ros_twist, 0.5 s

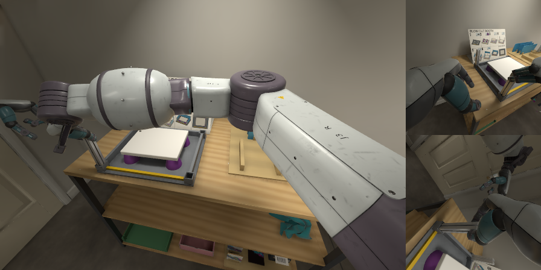R 761 337 181, 56 -16 -81, 30 95 1, 7, tips 22 39 153, 24 78 155, 9 56 79. L 824 522 189, -28 -50 -82, -87 49 0, 25, tips 22 -26 154, 22 -90 155, 9 -54 93. Base. Head -9 36. Camera 233 -13 533, 80 -12 -59, -15 -99 0

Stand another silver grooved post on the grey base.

right_twist: {linear: {x: 0.001, y: 0.000, z: -0.024}, angular: {x: 0.00, y: 0.00, z: 0.00}}
right_gripper: {position: 0.000}
right_thumb: {thumb_x: 0.000, thumb_y: 0.000, thumb_z: 0.000}
right_index: {index_x: 0.000, index_y: 0.000, index_z: 0.000}
right_middle: {middle_x: 0.000, middle_y: 0.000, middle_z: 0.000}
left_twist: {linear: {x: 0.000, y: 0.000, z: 0.000}, angular: {x: 0.00, y: 0.00, z: 0.00}}
left_gripper: {position: 0.025}
left_thumb: {thumb_x: 0.000, thumb_y: 0.000, thumb_z: 0.000}
left_index: {index_x: 0.000, index_y: 0.000, index_z: 0.000}
left_middle: {middle_x: 0.000, middle_y: 0.000, middle_z: 0.000}
cmd_vel: {linear: {x: 0.000, y: 0.000}, angular: {z: 0.000}}
head: {pan: 0.00, tilt: 0.00}
